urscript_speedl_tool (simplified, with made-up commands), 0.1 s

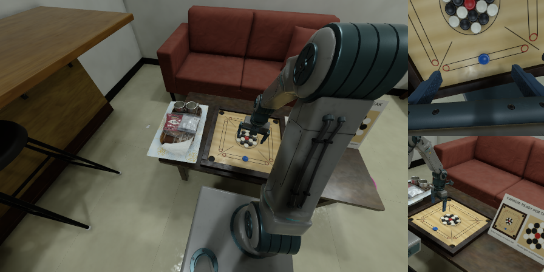R 236 602 418, 0 100 0, 92 0 -39, 110. Base. Camera 1265, 0 82 58, 100 0 0

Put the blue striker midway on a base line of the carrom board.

speedl(in_tool([0.006, -0.008, -0.021, 0.00, 0.00, 0.00]), a=5)
rq_move(0)
set_base([0.000, 0.000, 0.00])
